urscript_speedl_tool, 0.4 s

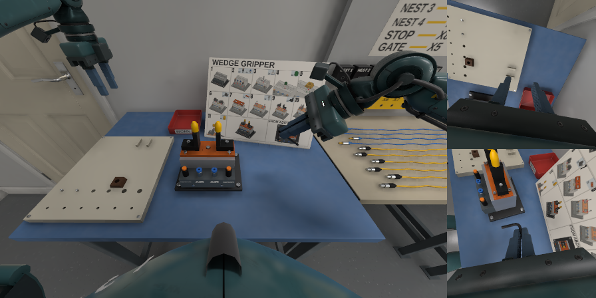R 162 236 317, -57 77 29, 15 -25 96, 5. L -359 177 470, 0 100 0, 0 0 100, 43. Base. Head 0 43. Camera 1245, 0 68 73, 100 0 0

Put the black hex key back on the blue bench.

speedl(in_tool([-0.255, -0.008, 0.029, 0.49, -1.02, -0.48]), a=5) # right
rq_move(255) # right
speedl(in_tool([0.000, 0.000, 0.000, 0.00, 0.00, 0.00]), a=5) # left
rq_move(154) # left
set_base([0.000, 0.000, 0.000])
set_head([0.00, 0.00])
